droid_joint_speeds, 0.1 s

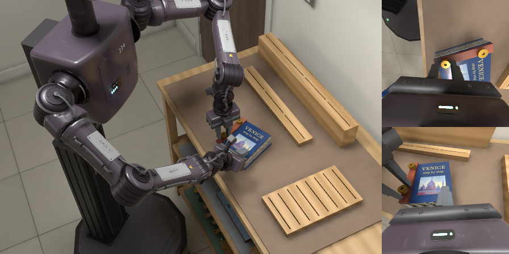R joints 65 17 -115 80 3 -1 -111, 483 157 75, 26 82 -52, 95 -30 0, 0. L joints 69 52 -95 111 -74 -19 107, 385 201 87, 0 0 -100, 65 76 0, 28. Torso joints 839. Base. Camera 874 -925 1498, -32 59 -74, 90 42 -6

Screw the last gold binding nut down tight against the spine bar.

[-0.01, -0.01, 0.00, -0.01, 0.00, 0.00, 0.00, 1.00, 0.07, -0.03, -0.07, -0.02, 0.02, 0.05, 2.20, 0.75, 0.003, 0.000, 0.000, 0.00]
